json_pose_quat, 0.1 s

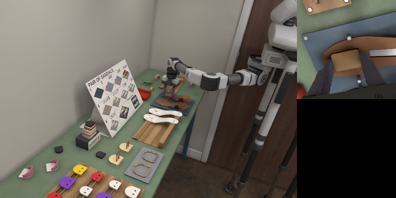R 734 42 31, 0 1 -100, -100 1 0, 45. Base. Camera 373 1486 761, 29 -83 -47, -92 -38 11
{"arm": {"position": [0.734, 0.042, 0.031], "rotation": [0.001, -0.704, 0.710, 0.004], "gripper": 0.045}, "base": [0.000, 0.000, 0.000]}

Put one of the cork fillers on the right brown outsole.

{"arm": {"position": [0.734, 0.042, 0.025], "gripper": 0.043}}
